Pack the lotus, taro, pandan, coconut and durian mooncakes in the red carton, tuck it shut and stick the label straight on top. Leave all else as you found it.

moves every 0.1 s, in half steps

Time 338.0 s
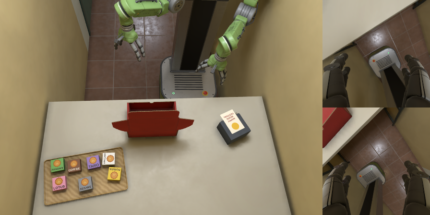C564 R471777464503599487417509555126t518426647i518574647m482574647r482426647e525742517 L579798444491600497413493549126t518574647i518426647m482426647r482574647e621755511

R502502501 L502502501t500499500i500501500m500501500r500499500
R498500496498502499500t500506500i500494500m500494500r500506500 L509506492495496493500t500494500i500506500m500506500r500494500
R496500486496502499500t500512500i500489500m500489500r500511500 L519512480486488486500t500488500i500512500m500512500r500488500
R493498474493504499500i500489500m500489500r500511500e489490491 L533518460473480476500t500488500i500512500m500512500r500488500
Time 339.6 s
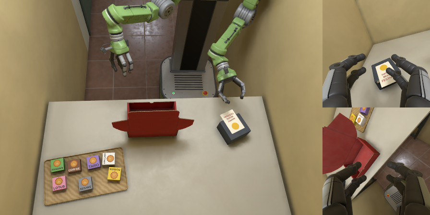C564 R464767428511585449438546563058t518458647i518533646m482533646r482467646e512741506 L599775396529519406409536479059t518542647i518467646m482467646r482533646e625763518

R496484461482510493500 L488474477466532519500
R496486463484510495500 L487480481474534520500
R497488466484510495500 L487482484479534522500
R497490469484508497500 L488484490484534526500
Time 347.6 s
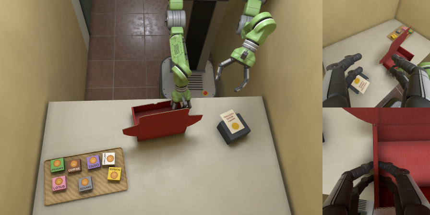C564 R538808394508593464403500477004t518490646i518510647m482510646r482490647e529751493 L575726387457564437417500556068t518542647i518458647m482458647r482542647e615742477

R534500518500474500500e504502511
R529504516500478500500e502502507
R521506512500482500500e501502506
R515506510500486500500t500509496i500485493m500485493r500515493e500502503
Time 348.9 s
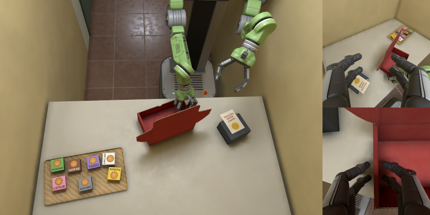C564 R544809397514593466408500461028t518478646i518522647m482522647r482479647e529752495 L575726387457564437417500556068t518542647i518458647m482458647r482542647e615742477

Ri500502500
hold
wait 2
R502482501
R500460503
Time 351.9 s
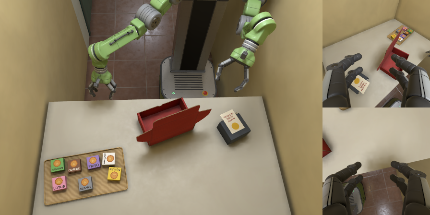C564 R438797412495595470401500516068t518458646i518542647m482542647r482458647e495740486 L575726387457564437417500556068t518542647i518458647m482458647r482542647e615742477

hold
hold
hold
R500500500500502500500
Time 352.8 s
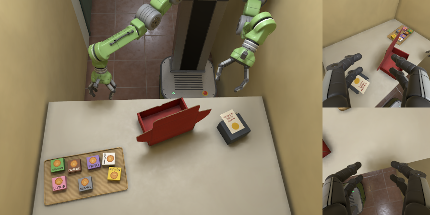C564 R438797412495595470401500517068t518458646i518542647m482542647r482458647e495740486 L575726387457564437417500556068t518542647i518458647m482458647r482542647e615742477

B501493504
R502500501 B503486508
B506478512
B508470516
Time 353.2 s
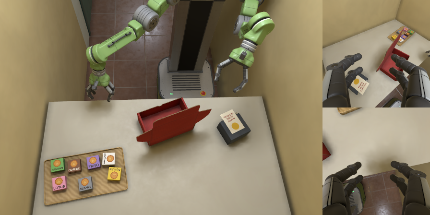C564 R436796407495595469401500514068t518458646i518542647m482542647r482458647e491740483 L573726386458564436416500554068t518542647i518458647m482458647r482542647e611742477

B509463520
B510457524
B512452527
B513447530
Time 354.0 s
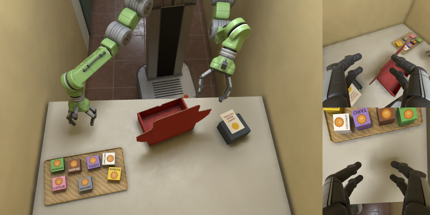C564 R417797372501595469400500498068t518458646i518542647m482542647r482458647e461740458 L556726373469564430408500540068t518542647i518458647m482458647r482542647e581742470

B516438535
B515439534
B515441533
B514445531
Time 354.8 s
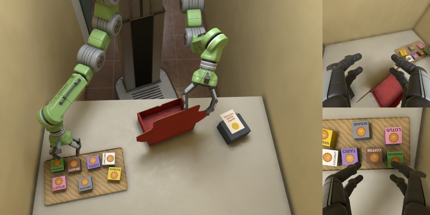C564 R405797334506595470402500481068t518458646i518542647m482542647r482458647e433740425 L542726358482564426403500524068t518542647i518458647m482458647r482542647e549742458

B506473515
B505481511
B503489506
hold
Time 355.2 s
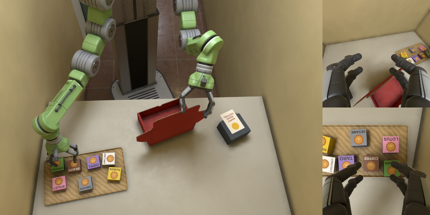C564 R403797328507595470402500479068t518458646i518542647m482542647r482458647e429740418 L539726356484564425402500521068t518542647i518458647m482458647r482542647e543742455

hold
hold
hold
hold
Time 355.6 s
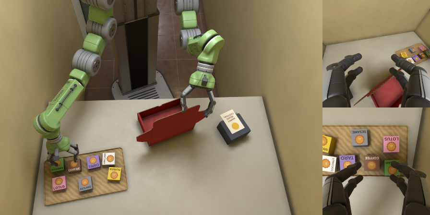C564 R404797328506595470402500479068t518458646i518542647m482542647r482458647e429740418 L540726356484564425402500521068t518542647i518458647m482458647r482542647e543742455

hold
hold
hold
hold
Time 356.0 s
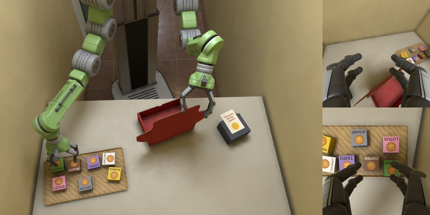C564 R404797328507595470402500479068t518458646i518542647m482542647r482458647e429740418 L540726356484564425402500521068t518542647i518458647m482458647r482542647e543742455

R488494496499502504500
R473488488499502507500
R450486482
R434490482500500497500
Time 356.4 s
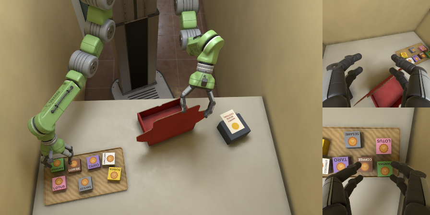C564 R396795325504595470402497479068t518458646i518542647m482542647r482458647e426738415 L540726356484564425402500521068t518542647i518458647m482458647r482542647e543742455

R439498486499500494500
R457508493
R480510499
R494504501500500500500
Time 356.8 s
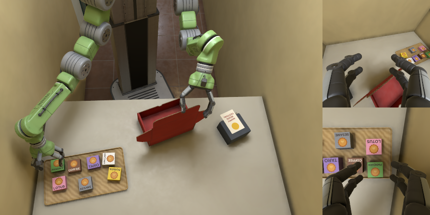C564 R389796323506595470402500479068t518458646i518542647m482542647r482458647e420734411 L540726356484564425402500521068t518542647i518458647m482458647r482542647e543742455

hold
hold
hold
R500516500
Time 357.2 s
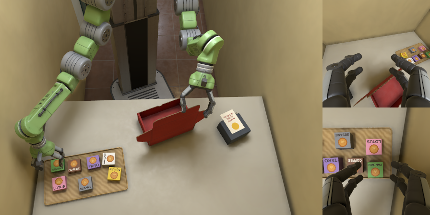C564 R389796323506595470402500479068t518458646i518542647m482542647r482458647e420734410 L540726356484564425402500521068t518542647i518458647m482458647r482542647e543742455

R501534498
R503548497
R502550494
R503550497
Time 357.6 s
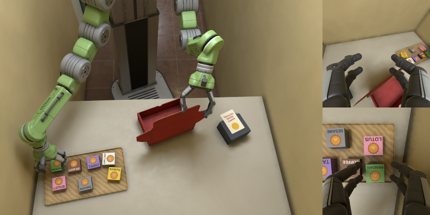C564 R389806322506595470402500479068t518458646i518542647m482542647r482458647e420735409 L540726356484564425402500521068t518542647i518458647m482458647r482542647e543742455

R501544498t500503500i500497500m500497500r500503500
R502538501t500505500i500495500m500495500r500505500
R502530501t500505500
R504520501t500505500i500495500m500495500r500505500
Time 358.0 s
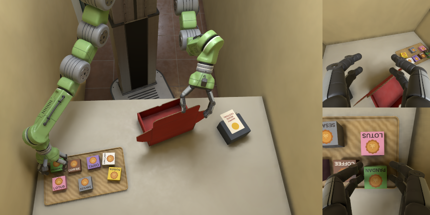C564 R389813321506595470402500479059t518463646i518538647m482538647r482462647e419736407 L540726356484564425402500521068t518542647i518458647m482458647r482542647e543742455

Rt500501500i500498500m500498500r500502500
R505504504t500505500i500493499m500493499r500507499
R505504504t500508499i500488498m500487498r500512498
R505504504t500510498i500486497m500485497r500514497
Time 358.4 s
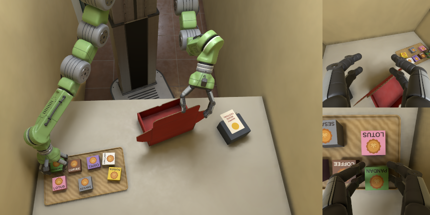C564 R390814321506595470402500479044t518470646i518529646m482535647r482466646e419736407 L540726356484564425402500521068t518542647i518458647m482458647r482542647e543742455

R503502503t500499500i500502501m500498500r500501500
R503486503m500498500
R505464504m500497500
R516438503500500500500
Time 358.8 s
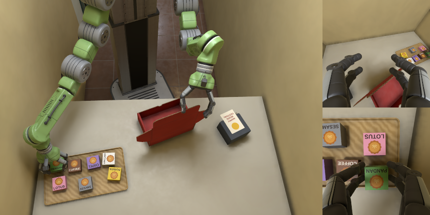C564 R390809322506595470402500479050t518467646i518533647m482536647r482465647e420737408 L540726356484564425402500521068t518542647i518458647m482458647r482542647e543742455

R534426509503498500500m500496500
R561430517506496502500m500496500r500503500
R585440523510496503500m500495500
R602454527510496503500m500495499r500504500
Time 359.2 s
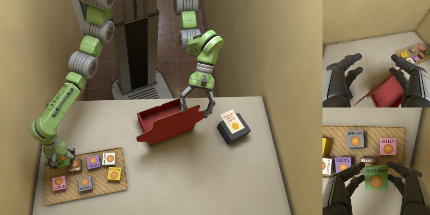C564 R401797324505596474403499477051t518467646i518533647m482535647r482464647e427736413 L540726356484564425402500521068t518542647i518458647m482458647r482542647e543742455

R608464529510496503500e551506523
R609474535510494503500m500495499r500505500e550512528
R609476537507494504500r500506499
R608480539506494502500
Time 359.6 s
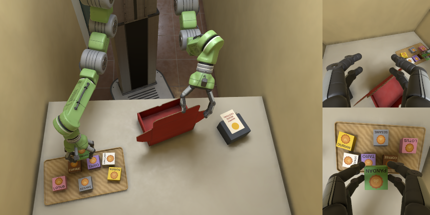C564 R426790332503598480404497474051t518467646i518533647m482534647r482464647e437738419 L540726356484564425402500521068t518542647i518458647m482458647r482542647e543742455

R610482543505494504500m500495499r500507499
R607482546502492504500r500507499
R605484552499490504500
R601484557496490505500m500494499r500508499
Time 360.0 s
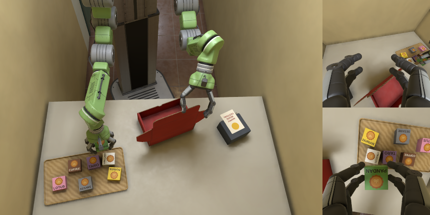C564 R447787341500598480405494468051t518467646i518533647m482535647r482465647e445739428 L540726356484564425402500521068t518542647i518458647m482458647r482542647e543742455

R599486563493492505500
R596490566492492504500
R596494568490492502500r500508498
R595498567490492500500m500493499
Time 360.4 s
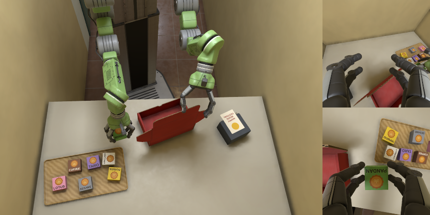C564 R464785352499597474407489464051t518467646i518533647m482535647r482465647e450741442 L540726356484564425402500521068t518542647i518458647m482458647r482542647e543742455

R594502569491492498500r500509498e503512557
R593506566494494495500e500512547
R595512564496498492500m500492499e498508537
R594516562500500490500e498502527
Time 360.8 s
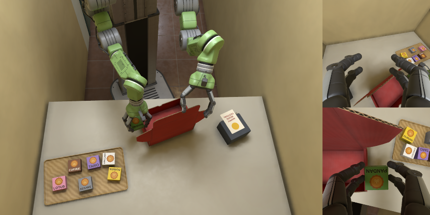C564 R486786367502595469408490462051t518467646i518533647m482535647r482466646e450743452 L540726356484564425402500521068t518542647i518458647m482458647r482542647e543743455

R594520562502500488500m500491498e500502518
R587522555503500487500e502502510
R576522546504500488500e503502505
R557516534505500491500r500509499e506502499
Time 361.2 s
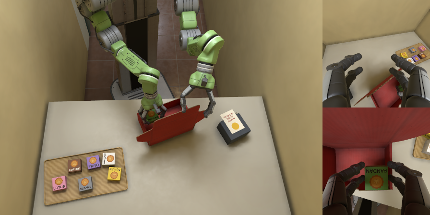C564 R503790377509595470408497462051t518467646i518533647m482535646r482465646e450744455 L540726356484564425402500521068t518542647i518458647m482458647r482542647e543742455

R541512523504500493500m500491499
R520506514m500490499r500510499
R506502505
hold
Rr500510498
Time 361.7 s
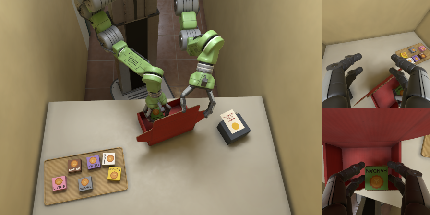C564 R507790379512595471408500462051t518467646i518533647m482535647r482466647e451744455 L540726356484564425402500521068t518542647i518458647m482458647r482542647e543743455

Rm500489498
hold
Rr500511498
hold
R499502502
R497502503m500488498
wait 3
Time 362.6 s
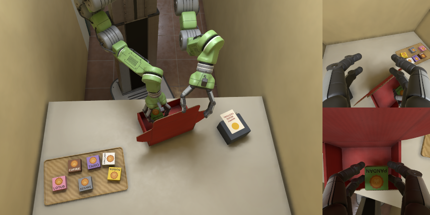C564 R507791379512595471408500462051t518467646i518533647m482535647r482466647e451744455 L540726356484564425402500521068t518542647i518458647m482458647r482542647e543743455

R499518502
R499536502m500487498r500512498
R499550502
R499556502
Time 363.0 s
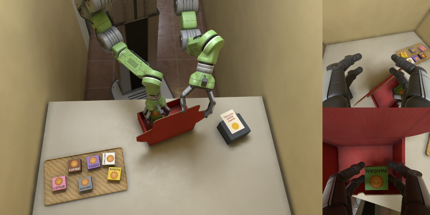C564 R507798379511595472408500462051t518467646i518533647m482535647r482466647e450746456 L540726356484564425402500521068t518542647i518458647m482458647r482542647e543743455

R499556502
R499550502
R500546503m500487498
R500546503t500497500i500503500m500489498r500509498
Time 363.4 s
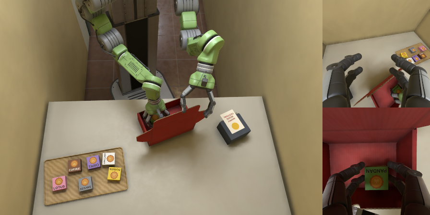C564 R507808379511595472408500462051t518467646i518533647m482534647r482466647e450749456 L540726356484564425402500521068t518542647i518458647m482458647r482542647e543743455

R500542503t500494500i500506499m500493498r500506498
R499534502m500494498r500505498
R499520502i500504500m500495499r500504499
Rm500496499r500504499
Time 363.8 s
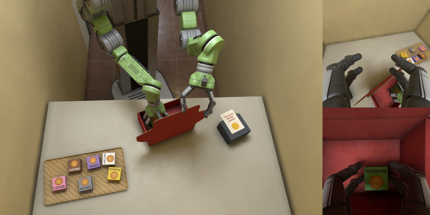C564 R507814379512595472408500462062t518461646i518539646m482535646r482464646e450751456 L540726356484564425402500521068t518542647i518458647m482458647r482542647e543743455

Rm500497499r500503499
Rm500498499
Rm500499500r500502500
Rm500499500r500501500
Rm500500501
R499496502r500500501
R499490502m500501500r500499501
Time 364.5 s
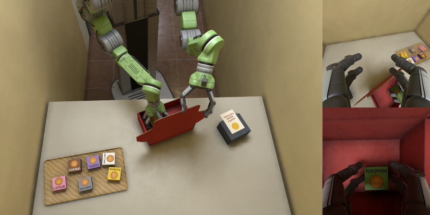C564 R507814379512595471408500462063t518461646i518540647m482536647r482463646e450750456 L540726356484564425402500521068t518542647i518458647m482458647r482542647e543743455

R500476500m500501500
R500460500t500498500i500502500m500504500r500497500
R497436500499502502500t500497500m500505500r500495500
R490418500498504506500
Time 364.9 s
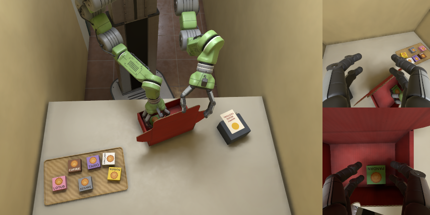C564 R506806379511595471407499462065t518460646i518540647m482539647r482461647e450748456 L540726356483564425402500521068t518542647i518458647m482458647r482542647e543743455

R474412491494508513500
R454422483491512524500i500501500
R439444476487516528500
R433466471486518530500
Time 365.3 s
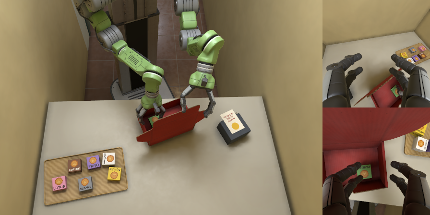C564 R496789375494593464406482471067t518458646i518541647m482541646r482458647e451744455 L540726356483564425402500521068t518542647i518458647m482458647r482542647e543743455

R425484465484520529500
R419492460480520528500
R413504455477520522500
R411510448473520517500
